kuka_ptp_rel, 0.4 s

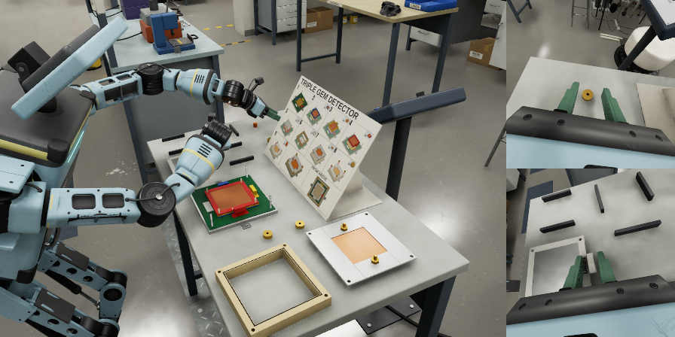R joints 95 -11 -60 58 -95 73 -49, 507 222 35, -20 68 -70, 96 28 -1, 26. L joints 119 44 -101 67 -127 41 55, 782 408 63, 78 15 -60, 19 -98 0, 42. Torso joints 389. Base. Camera 554 -1004 749, 7 84 -54, 99 -12 -5

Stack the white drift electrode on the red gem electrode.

R: PTP_REL {A1 -0.01, A2 0.03, A3 0.05, A4 -0.14, A5 0.08, A6 0.05, A7 -0.21}
R: GRIP(0.0)
